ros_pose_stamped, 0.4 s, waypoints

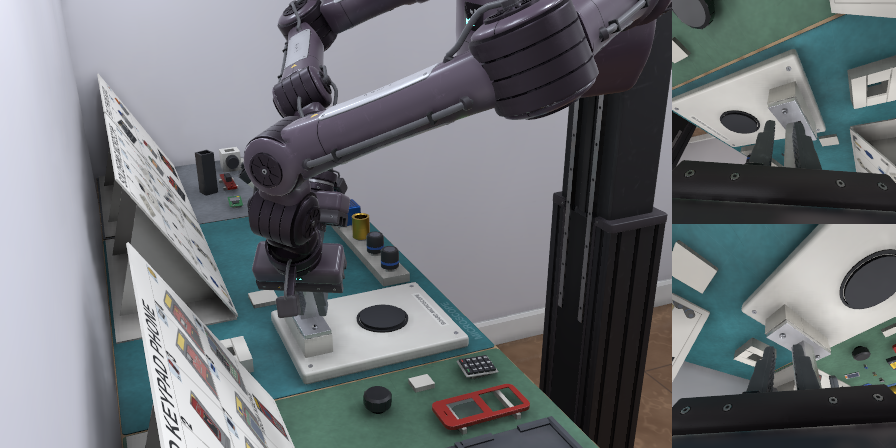R 440 -3 102, 32 38 -87, -77 64 0, 20. L 458 108 102, -24 -44 -87, 88 -48 0, 20. Base. Camera 686 957 595, -28 -88 -39, -95 32 -4
right_pose: {position: {x: 0.4396, y: -0.0028, z: 0.1022}, orientation: {x: -0.409, y: 0.876, z: 0.111, w: 0.232}}
right_gripper: {position: 0.0203}
left_pose: {position: {x: 0.4576, y: 0.1085, z: 0.1018}, orientation: {x: 0.830, y: 0.494, z: -0.223, w: 0.132}}
left_gripper: {position: 0.0202}
base: {forward: 0.0000, left: 0.0000, turn_left: 0.000}

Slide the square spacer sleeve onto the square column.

right_pose: {position: {x: 0.4365, y: -0.0081, z: 0.1117}, orientation: {x: -0.409, y: 0.876, z: 0.107, w: 0.232}}
left_pose: {position: {x: 0.4600, y: 0.1137, z: 0.1107}, orientation: {x: 0.830, y: 0.493, z: -0.223, w: 0.132}}
